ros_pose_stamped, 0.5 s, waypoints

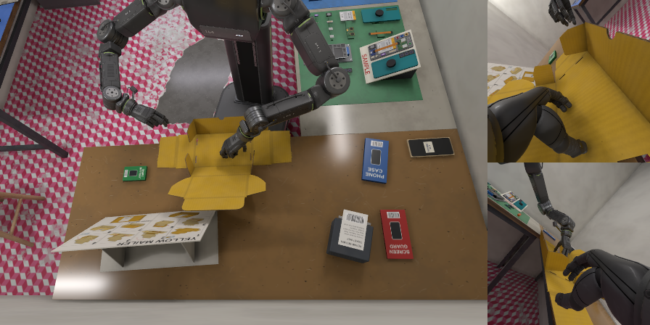R 464 -187 67, 7 52 -85, 17 84 52, 30, tips 13 18 105, 20 61 105, 5 60 105, -8 34 55, -18 33 50. L 506 112 15, 13 5 -99, -49 87 -2, 60, tips 12 -3 104, 20 -76 105, 6 -76 105, -8 -34 55, -18 -33 50. Base. Camera 935 374 1089, -34 -19 -92, -25 96 -11
right_pose: {position: {x: 0.4643, y: -0.1871, z: 0.0672}, orientation: {x: 0.093, y: 0.958, z: 0.271, w: 0.012}}
right_gripper: {position: 0.0298}
right_thumb: {thumb_x: 0.0126, thumb_y: 0.0182, thumb_z: 0.1046}
right_index: {index_x: 0.0200, index_y: 0.0606, index_z: 0.1052}
right_middle: {middle_x: 0.0052, middle_y: 0.0605, middle_z: 0.1050}
right_ring: {ring_x: -0.0084, ring_y: 0.0335, ring_z: 0.0551}
right_little: {little_x: -0.0178, little_y: 0.0326, little_z: 0.0496}
left_pose: {position: {x: 0.5056, y: 0.1116, z: 0.0151}, orientation: {x: -0.251, y: 0.965, z: 0.010, w: 0.071}}
left_gripper: {position: 0.0600}
left_thumb: {thumb_x: 0.0124, thumb_y: -0.0030, thumb_z: 0.1043}
left_index: {index_x: 0.0199, index_y: -0.0755, index_z: 0.1052}
left_middle: {middle_x: 0.0056, middle_y: -0.0758, middle_z: 0.1052}
left_ring: {ring_x: -0.0081, ring_y: -0.0340, ring_z: 0.0552}
left_little: {little_x: -0.0181, little_y: -0.0329, little_z: 0.0498}
base: {forward: 0.0000, left: 0.0000, turn_left: 0.000}

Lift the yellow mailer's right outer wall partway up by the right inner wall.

right_pose: {position: {x: 0.4526, y: -0.1954, z: 0.0103}, orientation: {x: 0.041, y: 0.926, z: 0.374, w: 0.016}}
right_gripper: {position: 0.0295}
right_thumb: {thumb_x: 0.0128, thumb_y: 0.0180, thumb_z: 0.1046}
right_index: {index_x: 0.0200, index_y: 0.0602, index_z: 0.1052}
right_middle: {middle_x: 0.0053, middle_y: 0.0613, middle_z: 0.1051}
right_ring: {ring_x: -0.0085, ring_y: 0.0336, ring_z: 0.0550}
right_little: {little_x: -0.0176, little_y: 0.0326, little_z: 0.0495}
left_pose: {position: {x: 0.5047, y: 0.1125, z: 0.0067}, orientation: {x: -0.250, y: 0.966, z: 0.011, w: 0.069}}
left_gripper: {position: 0.0628}
left_thumb: {thumb_x: 0.0156, thumb_y: -0.0004, thumb_z: 0.1043}
left_index: {index_x: 0.0209, index_y: -0.0759, index_z: 0.1056}
left_middle: {middle_x: 0.0056, middle_y: -0.0759, middle_z: 0.1052}
left_ring: {ring_x: -0.0082, ring_y: -0.0340, ring_z: 0.0549}
left_little: {little_x: -0.0176, little_y: -0.0330, little_z: 0.0498}
base: {forward: -0.0001, left: -0.0001, turn_left: -0.001}
